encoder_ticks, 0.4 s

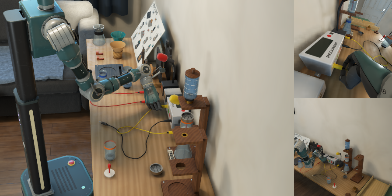R joints 19 1 -15 73 -40 -96 131, 548 -232 785, 38 -19 -91, -38 -92 4, 0, tips 17 37 105, 19 52 107, 6 44 68, -9 40 61, -20 40 55. Torso joints 784. Base. Camera -358 -1776 2175, 38 71 -59, 90 -44 4
2263,2059,1880,2874,1596,954,3542,0,17,37,105,19,52,107,6,44,68,-9,40,61,-20,40,55,784,0,0,2048

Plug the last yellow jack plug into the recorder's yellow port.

2291,2057,1884,2841,1599,970,3543,0,22,63,87,25,29,87,7,44,64,-10,40,57,-20,40,53,784,0,0,2048
